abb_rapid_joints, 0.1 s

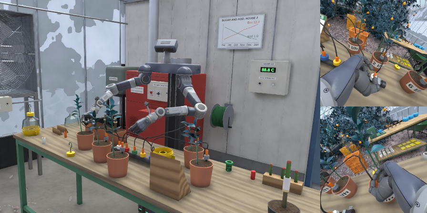R joints 34 70 -99 54 121 -8 26, 730 -118 173, 29 81 -51, 94 -34 -1, 0, tips 18 37 106, 19 51 108, 7 45 64, -10 42 57, -22 41 52. L joints 60 51 -93 89 23 -26 100, 622 159 165, 43 -72 -54, -86 -51 0, 13, tips 17 -27 106, 17 -67 108, 7 -44 75, -10 -40 66, -21 -39 60. Torso joints 686. Base. Camera 1783 1369 624, -76 -62 -18, -64 77 3
T_ROB_R: MoveAbsJ [34.1,70.0,-98.5,53.9,120.7,-7.8,26.3], vmax, fine, tool0;
T_ROB_R: g_MoveTo 0.0;
T_ROB_R: Set_thumb [18.3,37.1,105.8];
T_ROB_R: Set_index [19.2,51.5,107.8];
T_ROB_R: Set_middle [6.7,44.6,64.0];
T_ROB_R: Set_ring [-9.8,42.3,56.7];
T_ROB_R: Set_little [-21.9,41.4,51.6];
T_ROB_L: MoveAbsJ [60.2,51.4,-93.1,88.6,23.5,-25.6,100.1], vmax, fine, tool0;
T_ROB_L: g_MoveTo 13.3;
T_ROB_L: Set_thumb [17.4,-26.8,106.2];
T_ROB_L: Set_index [17.3,-66.6,107.6];
T_ROB_L: Set_middle [6.6,-43.6,74.5];
T_ROB_L: Set_ring [-9.9,-40.5,65.6];
T_ROB_L: Set_little [-21.1,-38.7,59.8];
Set_torso [686.3];
Set_base [0.0,0.0,0.0];

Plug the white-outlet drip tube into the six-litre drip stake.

T_ROB_R: MoveAbsJ [34.3,69.7,-98.4,54.3,120.6,-7.6,26.4], vmax, fine, tool0;
T_ROB_R: Set_thumb [19.0,49.5,99.7];
T_ROB_R: Set_index [21.7,40.4,101.1];
T_ROB_R: Set_middle [6.7,44.6,66.6];
T_ROB_R: Set_ring [-9.8,41.3,59.2];
T_ROB_R: Set_little [-21.3,40.3,53.6];
T_ROB_L: MoveAbsJ [60.4,51.5,-93.1,89.0,23.5,-25.8,100.1], vmax, fine, tool0;
T_ROB_L: g_MoveTo 13.8;
T_ROB_L: Set_thumb [17.4,-26.7,106.2];
T_ROB_L: Set_index [17.1,-66.4,107.6];
T_ROB_L: Set_middle [6.6,-43.7,74.7];
T_ROB_L: Set_ring [-9.9,-40.6,65.6];
T_ROB_L: Set_little [-20.7,-38.6,59.8];
Set_base [0.1,0.0,0.0];
